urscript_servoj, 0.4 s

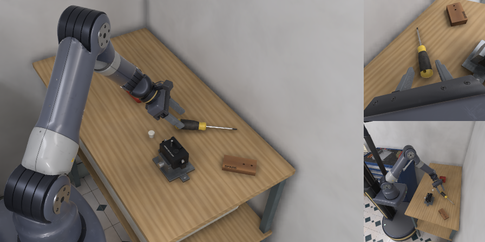R joints -32 52 87 -66 47 -57, 575 146 45, 54 -46 -71, -65 -76 0, 56. Torso joints 455. Base. Camera -57 -607 997, 46 54 -70, 78 -62 4
servoj([-0.5597, 0.9095, 1.5210, -1.1507, 0.8283, -1.0028])
rq_move(125)
set_torso([0.455])
set_base([0.000, 0.000, 0.0000])

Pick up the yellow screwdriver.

servoj([-0.5376, 0.9722, 1.4987, -1.1973, 0.8007, -0.9606])
set_base([0.000, 0.000, -0.0005])
